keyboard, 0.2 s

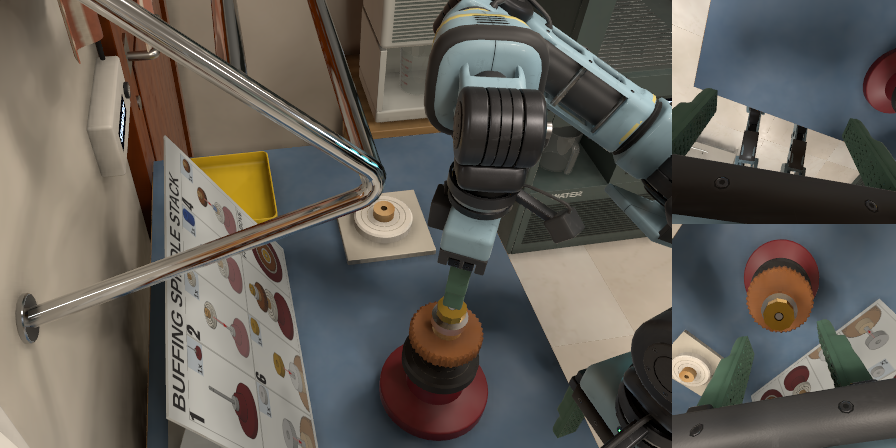R 149 566 467, 0 100 1, -35 0 -94, 56. L 239 552 226, 0 100 0, -34 0 94, 110. Base. Camera 828, 1 72 69, 100 -2 0

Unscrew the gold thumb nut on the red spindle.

R> f16 w2 e5
